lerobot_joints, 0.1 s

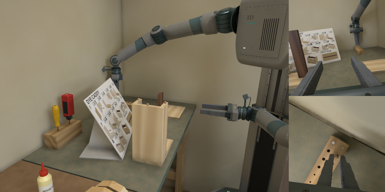R joints 69 68 -108 46 113 -58 1, 492 -787 72, 0 1 -100, -47 -88 0, 17. L joints 22 13 -119 110 -77 -71 -88, 235 -185 136, 67 -74 -1, -74 -67 0, 76. Torso joints 865. Base. Camera 1007 618 538, -44 -85 -30, -89 46 0
{"right_j1.pos": 68.7, "right_j2.pos": 67.7, "right_j3.pos": -108.2, "right_j4.pos": 45.5, "right_j5.pos": 113.1, "right_j6.pos": -57.9, "right_j7.pos": 0.7, "right_grip.pos": 13, "left_j1.pos": 22.2, "left_j2.pos": 12.5, "left_j3.pos": -119.4, "left_j4.pos": 110.0, "left_j5.pos": -76.8, "left_j6.pos": -71.4, "left_j7.pos": -88.3, "left_grip.pos": 59, "t1.pos": 865.1, "forward.pos": 0.0, "left.pos": 0.0, "turn_left.pos": 0.0}

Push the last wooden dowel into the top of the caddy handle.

{"right_j1.pos": 66.3, "right_j2.pos": 66.2, "right_j3.pos": -107.3, "right_j4.pos": 43.0, "right_j5.pos": 114.6, "right_j6.pos": -56.9, "right_j7.pos": -0.9, "right_grip.pos": 13, "left_j1.pos": 22.2, "left_j2.pos": 12.5, "left_j3.pos": -119.4, "left_j4.pos": 110.0, "left_j5.pos": -76.8, "left_j6.pos": -71.4, "left_j7.pos": -88.3, "left_grip.pos": 59, "t1.pos": 865.2, "forward.pos": 0.0, "left.pos": 0.1, "turn_left.pos": 0.0}
